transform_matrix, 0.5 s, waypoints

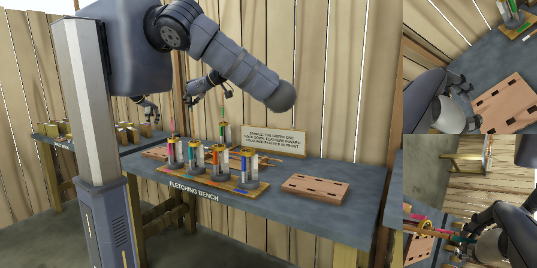R 340 34 1091, 32 70 -65, -90 44 4, 3, tips 14 37 125, 24 55 126, 6 55 125, -10 42 59, -21 41 53. L 393 404 966, 1 1 -100, -100 -6 -1, 28, tips 15 -25 125, 24 -68 126, 6 -69 126, -10 -40 66, -22 -39 60. Base. Camera -421 -744 1221, 70 67 -24, 68 -73 -6
right matrix: -0.314 -0.895 0.316 0.340 -0.565 0.444 0.695 0.034 -0.763 0.040 -0.645 1.091; gripper: 0.003; thumb: 0.014 0.037 0.125; index: 0.024 0.055 0.126; middle: 0.006 0.055 0.125; ring: -0.010 0.042 0.059; little: -0.021 0.041 0.053
left matrix: 0.060 -0.998 0.010 0.393 -0.998 -0.060 0.006 0.404 -0.006 -0.010 -1.000 0.966; gripper: 0.028; thumb: 0.015 -0.025 0.125; index: 0.024 -0.068 0.126; middle: 0.006 -0.069 0.126; ring: -0.010 -0.040 0.066; little: -0.022 -0.039 0.060
base: 0.000 0.000 0.000

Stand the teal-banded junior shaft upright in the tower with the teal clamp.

right matrix: -0.320 -0.895 0.311 0.341 -0.565 0.443 0.696 0.035 -0.761 0.047 -0.647 1.031; gripper: 0.000; thumb: 0.016 0.045 0.123; index: 0.022 0.050 0.124; middle: 0.006 0.052 0.124
left index: 0.023 -0.068 0.125; little: -0.021 -0.039 0.060
